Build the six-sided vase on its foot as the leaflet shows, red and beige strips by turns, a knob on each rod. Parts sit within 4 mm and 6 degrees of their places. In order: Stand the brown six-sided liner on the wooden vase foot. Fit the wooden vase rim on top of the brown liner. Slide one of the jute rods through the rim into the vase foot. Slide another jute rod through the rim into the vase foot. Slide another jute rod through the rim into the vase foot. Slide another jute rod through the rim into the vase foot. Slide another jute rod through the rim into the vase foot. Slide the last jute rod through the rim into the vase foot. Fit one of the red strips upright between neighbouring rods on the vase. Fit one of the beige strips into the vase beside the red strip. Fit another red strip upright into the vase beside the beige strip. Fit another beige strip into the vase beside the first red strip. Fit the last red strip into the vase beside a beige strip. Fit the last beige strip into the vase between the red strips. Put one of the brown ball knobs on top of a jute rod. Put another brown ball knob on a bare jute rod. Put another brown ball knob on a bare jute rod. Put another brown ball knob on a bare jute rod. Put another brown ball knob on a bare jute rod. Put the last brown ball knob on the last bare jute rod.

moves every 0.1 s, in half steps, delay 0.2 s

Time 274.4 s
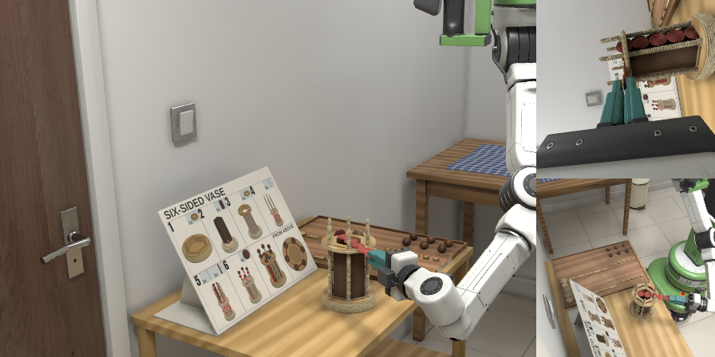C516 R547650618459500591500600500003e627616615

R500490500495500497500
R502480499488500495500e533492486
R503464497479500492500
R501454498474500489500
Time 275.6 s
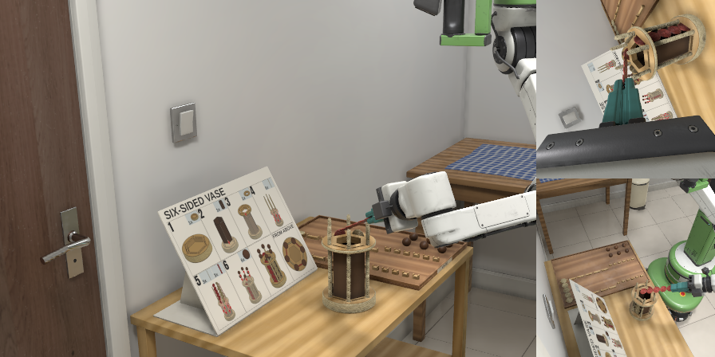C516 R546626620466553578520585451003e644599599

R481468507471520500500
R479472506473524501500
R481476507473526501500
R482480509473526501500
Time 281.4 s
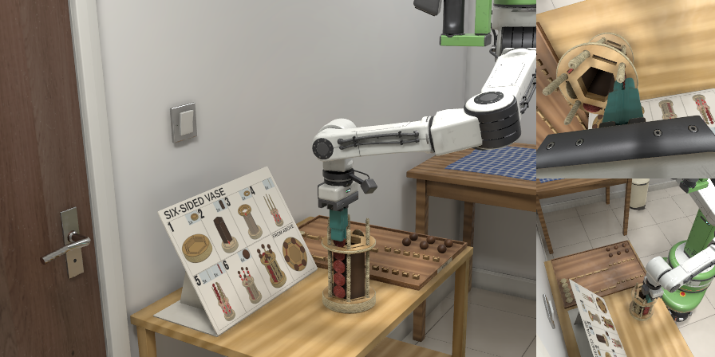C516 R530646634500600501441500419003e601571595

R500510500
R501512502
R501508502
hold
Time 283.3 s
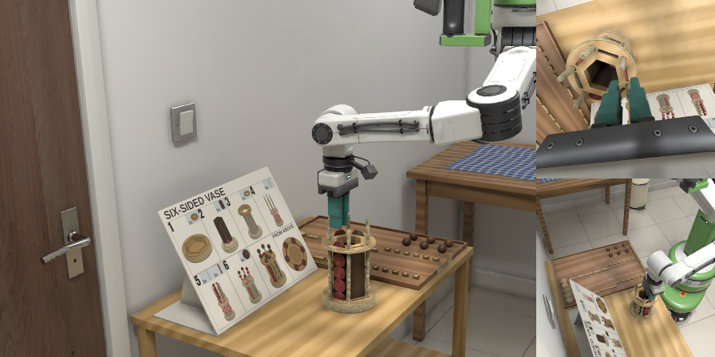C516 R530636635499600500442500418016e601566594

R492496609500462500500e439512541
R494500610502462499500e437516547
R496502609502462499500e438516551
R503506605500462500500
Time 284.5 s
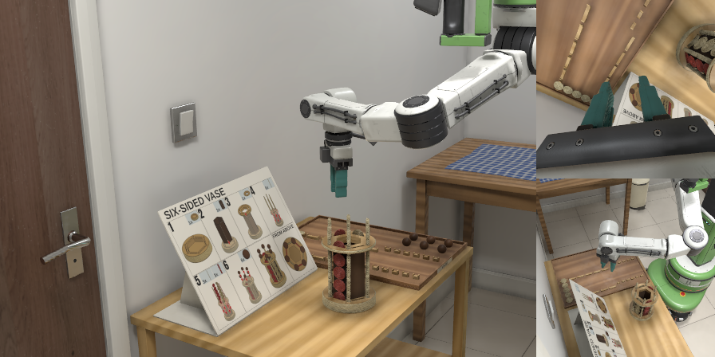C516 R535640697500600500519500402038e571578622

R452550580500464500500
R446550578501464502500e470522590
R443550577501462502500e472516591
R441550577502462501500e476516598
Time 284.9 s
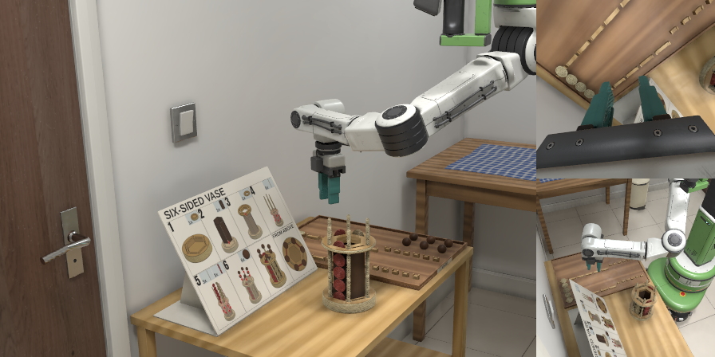C516 R527652717501600499548499412038e562587645

R442552579502464501500e482514603
R443554577501464502500
R448558571501466502500
R456562556501474502500
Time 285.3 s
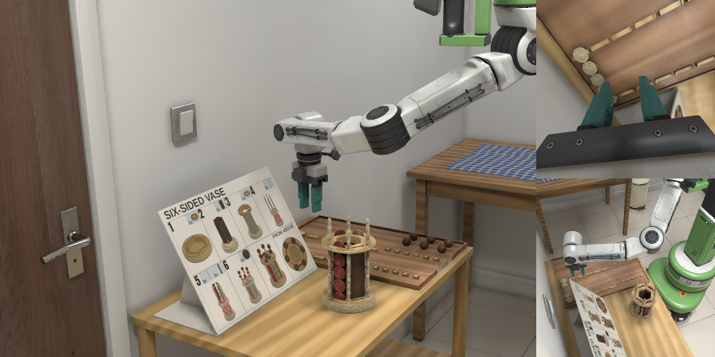C516 R516661731501600500568500427038e558589661

R467558539501482502500
R483546520501490502500
R492532509
R494514502
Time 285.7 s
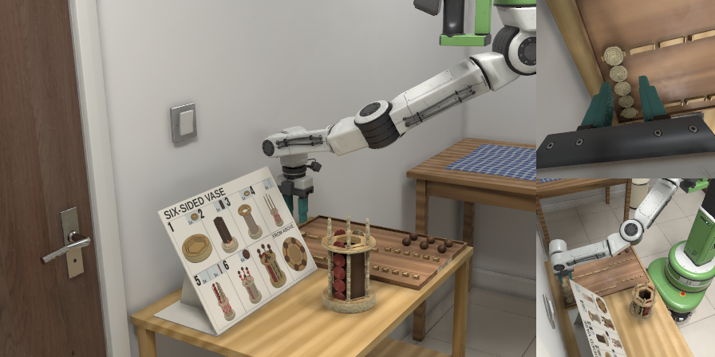C516 R507676744501600499582499443038e559592686

hold
R498498499501498502500
hold
hold
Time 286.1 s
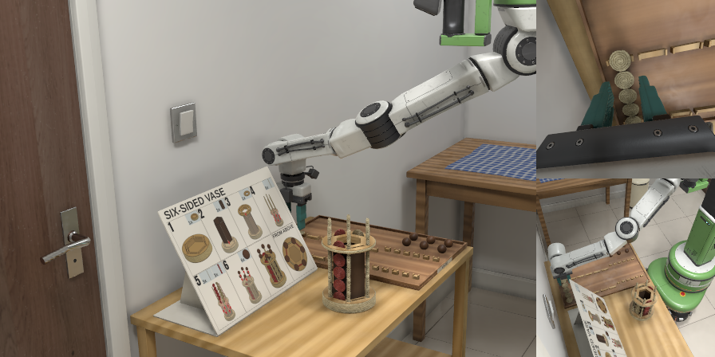C516 R507679745500600500582500443038e560592688

hold
R500510500
R498520501
R498526501
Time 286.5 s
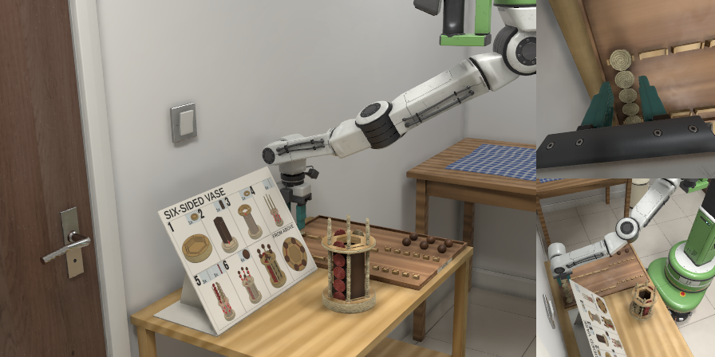C516 R506679745500600500583500444038e560592687

R500526500
R499524498
R500516500
R500508500
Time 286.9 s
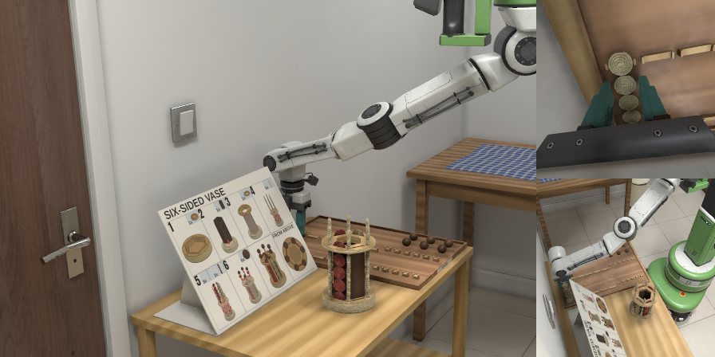C516 R506685744500600500583500444038e561594692

hold
hold
R500498500500500500497
hold
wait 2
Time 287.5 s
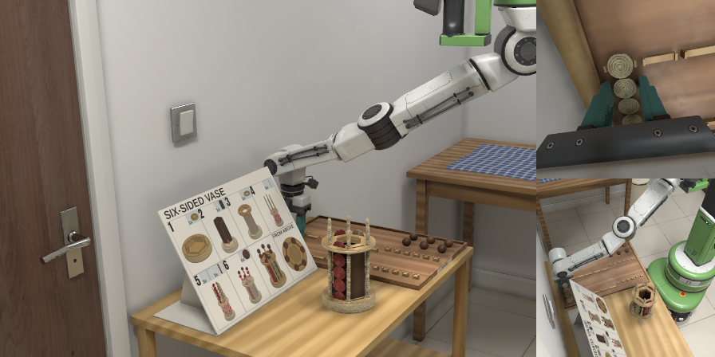C516 R506686744500600500583500444038e562594693

R500500500500500500497
hold
R502500499500500500497
hold
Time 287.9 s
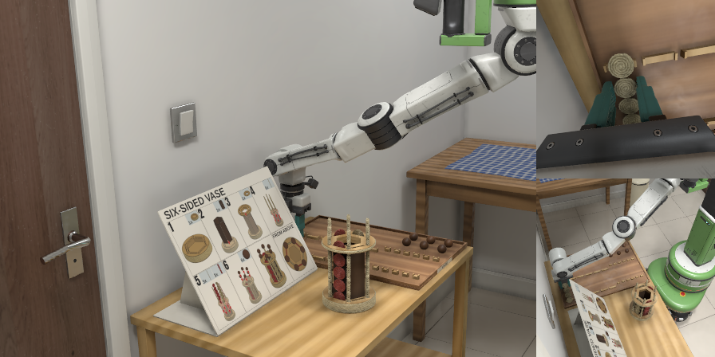C516 R506686745500600500583500444032e562594693

R500496500
R500480500
R503460497500498500500
R515440485500494500500e483486434
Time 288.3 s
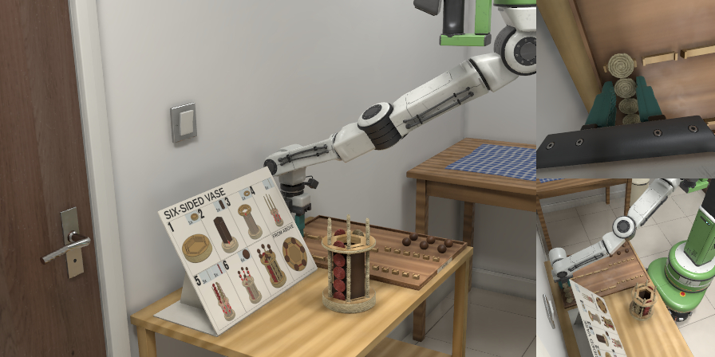C516 R506686745500600500583500444031e561594692

R530428473500490500500
R549428455500484500500
R563434442501480498500
R569438436501476498500e514502390
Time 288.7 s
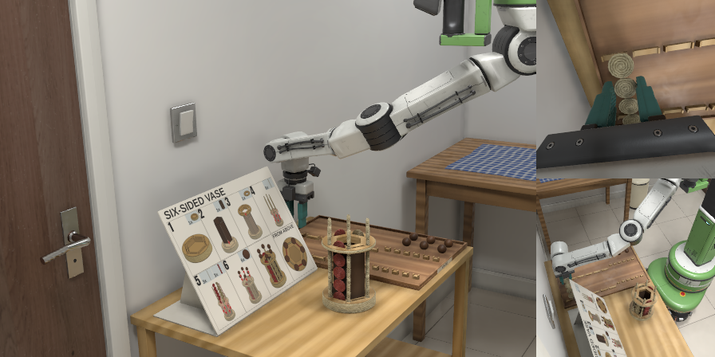C516 R509674742499600500585501447031e559592680

R569440436499476498500
R569440436499476498500
R569440436499476498500
R571440436499476498500e529496421
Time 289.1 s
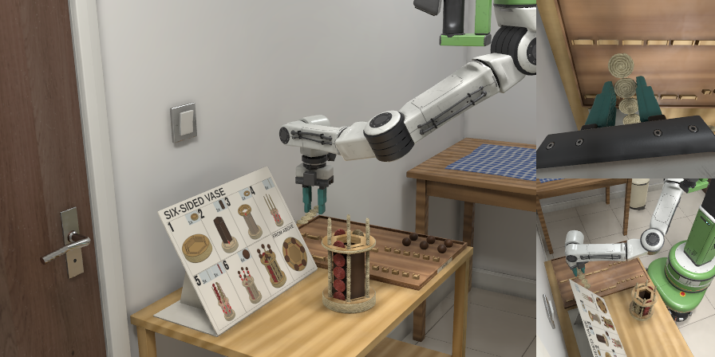C516 R525659727499600500593501464031e563593651

R569440436499476498500
R569438434499476498500
R566440431499476498500
R558442425499476498500e541490432
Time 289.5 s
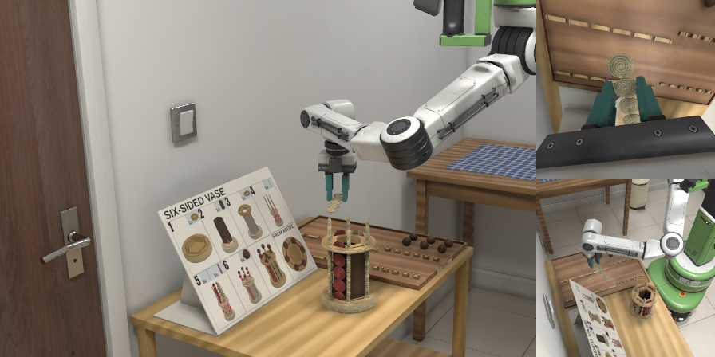C516 R539646714499600501598501481031e571593634

R543446417499474498500e545484431
R517460406499474498500e551484431
R492474398499476498500e556486434
R475486393499476498500e559486437
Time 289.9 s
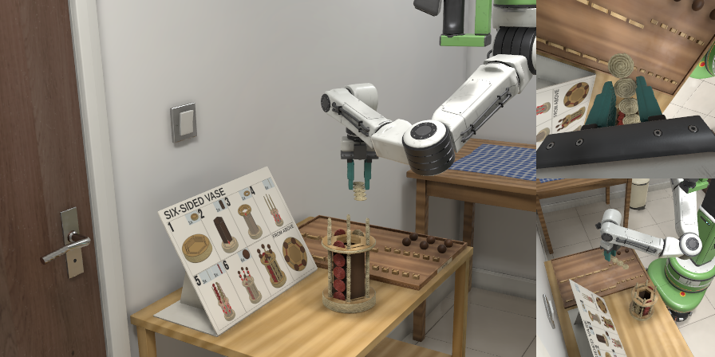C516 R550635697499600501600501499031e581591619

R473492391499476498500e559486444
R475496393499478498500e558488450
R475498393500478500500e556488457
R473500393498476501500e552488462
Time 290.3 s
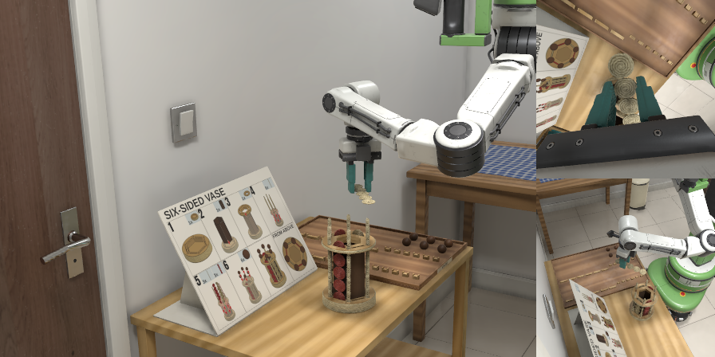C516 R545632674500600501599500516031e594588607

R473500393498476501500e545486468
R476504403500480500500e540488474
R481508418500482500500
R488512445500488500500
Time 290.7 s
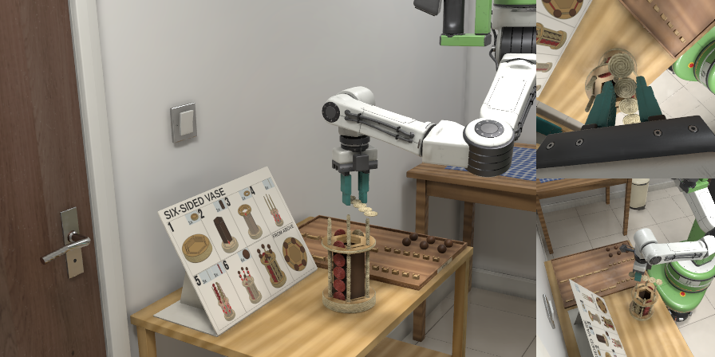C516 R540632652500600500594500533031e604585599

R493512469498494501500
R497510484
R499504496500498500500
R500500500
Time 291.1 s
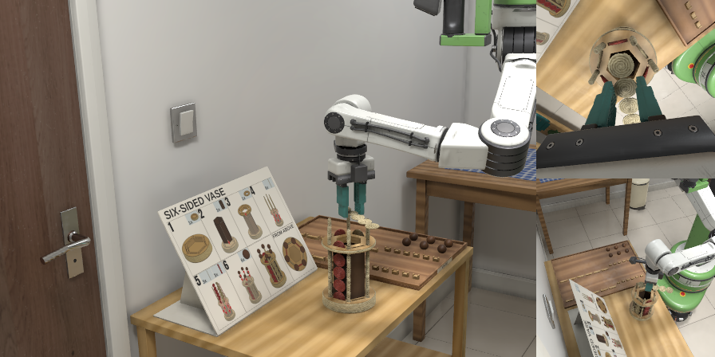C516 R537635641500600500592500540031e608586598

hold
R500500500
hold
R500502500
R500514500
R500528500500498500500
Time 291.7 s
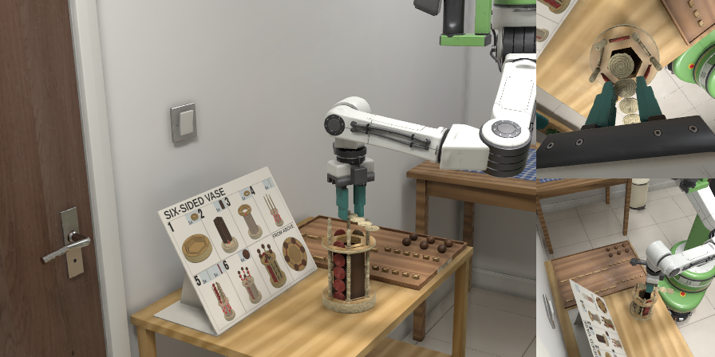C516 R537635641500600500591500541031e608586598

R501542502
R500550500498498501500
R500546500e506516507
R500536500
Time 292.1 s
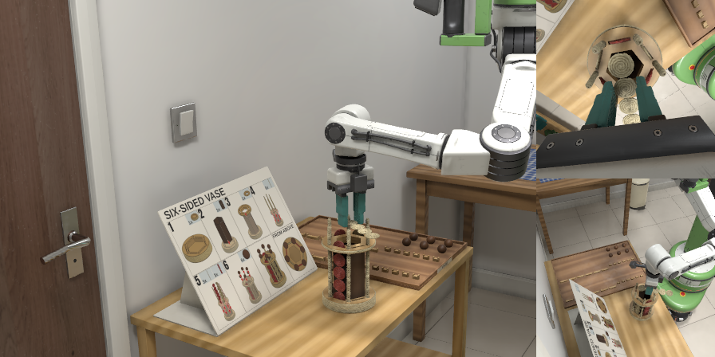C516 R537642641500600500591500542031e609591600

R502524499
R500516500500500500507
R500508500
hold
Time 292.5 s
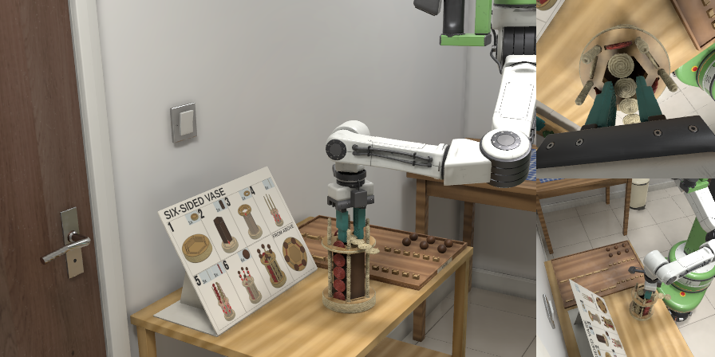C516 R537649641500600500591500542031e610593601

hold
hold
hold
R500496500
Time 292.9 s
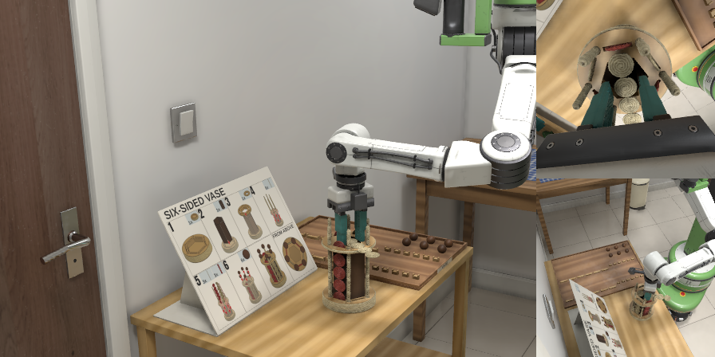C516 R537650641500600500591500542038e610593601

R500480500
R500460500
R500434500e492468486
R501420498502502501497e493460481
R505436490505512509500
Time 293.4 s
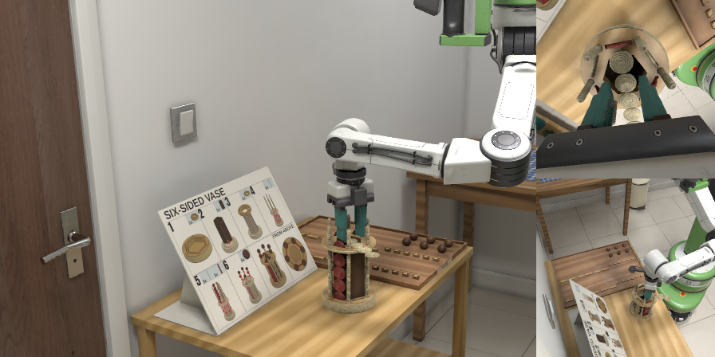C516 R537644641500600500591500542038e609589600

R510468483507522517500
R511490480509528523500
R508500479509530523500
R508502479509530523497
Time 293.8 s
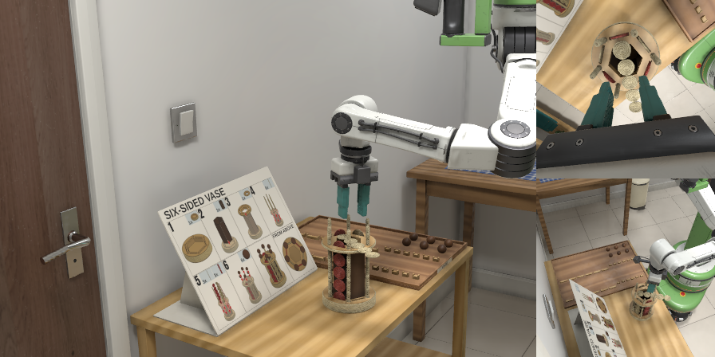C516 R538633639493600503594505534038e613586596

R510502478509528523500
R510500478509528524497
R510500478509528524500e570518503
R510502478509528523497
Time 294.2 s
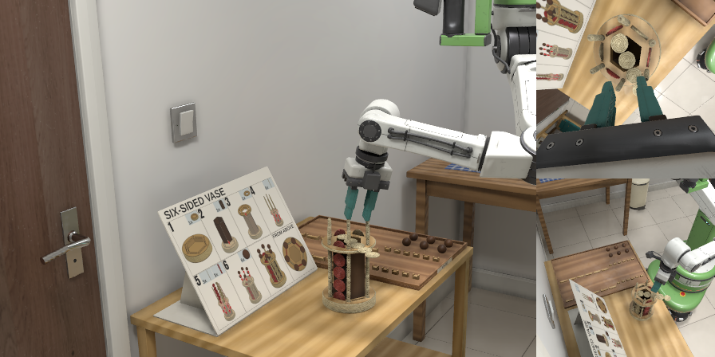C516 R540634634477596514597522512029e631592595

R510502478509530523500
R510502478509530523497
R510502478509528523500
R510502478509528523497
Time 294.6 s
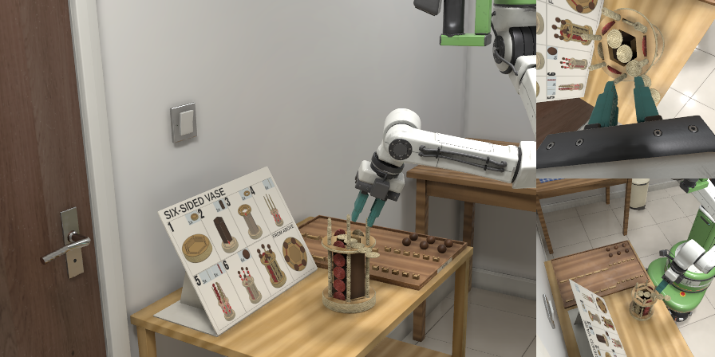C516 R542634629465590526592538493023e644596597

R510502478509530523500
R510500478509530524500
R508500479509530524500
R508502479509528523500
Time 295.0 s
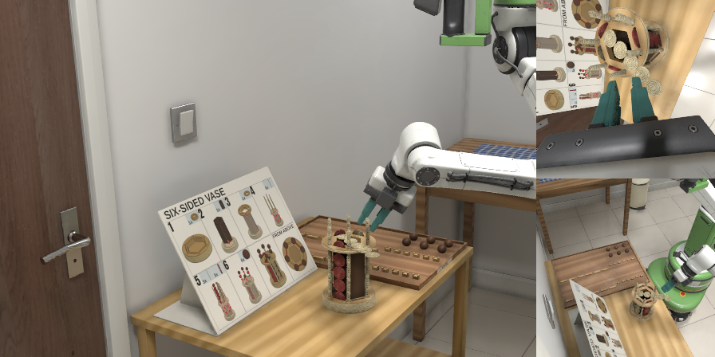C516 R545634624457581540581554477020e652601601

R511504480509528523500
R511506480509530523497
R508508479507530523500
R507514481507530523500
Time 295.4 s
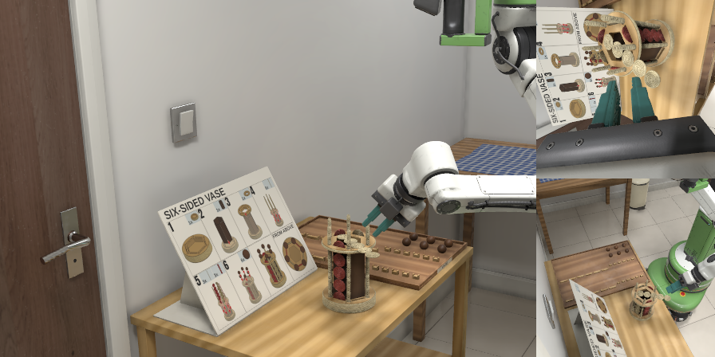C516 R547635620454570555564569466020e653606605

R508518483509528523500e485508504
R508520483509528523500
R508522483509528523500
R507520488508526521500
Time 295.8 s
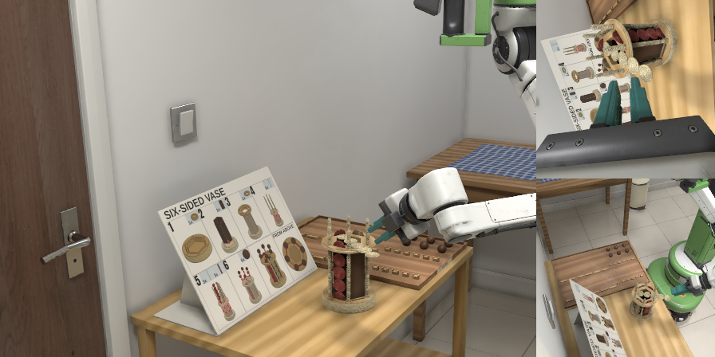C516 R548638615457558569543580459017e650608606

R505518488506522519500
R504512491504516513500
R503508495502510508500
R501504498501506504500
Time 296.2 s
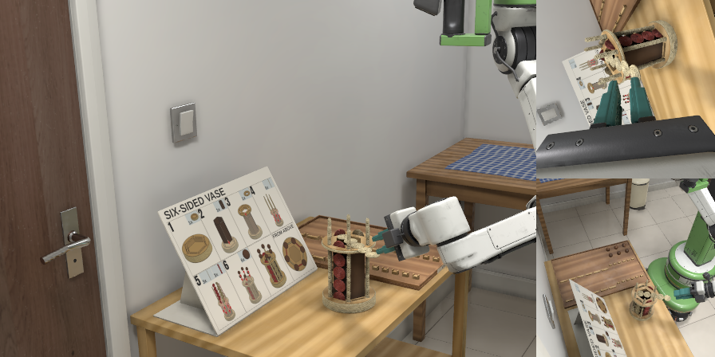C516 R550642613462548579523588457017e644609607

R501502498
hold
hold
hold
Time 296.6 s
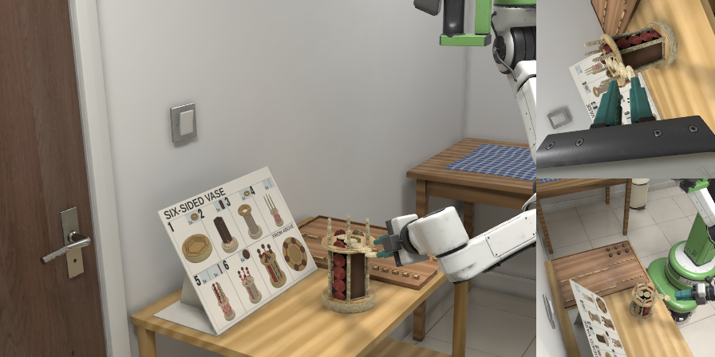C516 R550643612464546581519589458017e642609606

R500502500505500503500
R501506502512500505500
R499512502521500508500
R499514502527500513500
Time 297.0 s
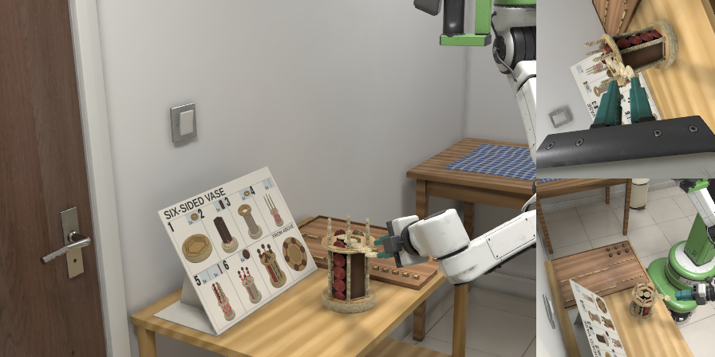C516 R550644612463543582517590461017e642610607

R499518504531500514500
R497516505533500513500
R498516507531500514500
R496514509526500511500
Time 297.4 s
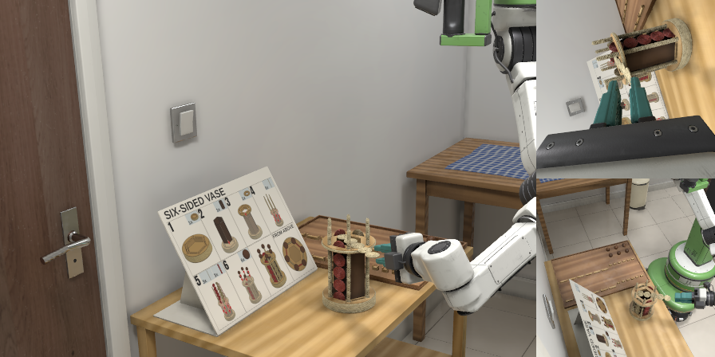C516 R550647613460520589508598482017e634614612

R494508514519500509500
R491504519512500507500
R490502524509500504500
R492502521507500502500
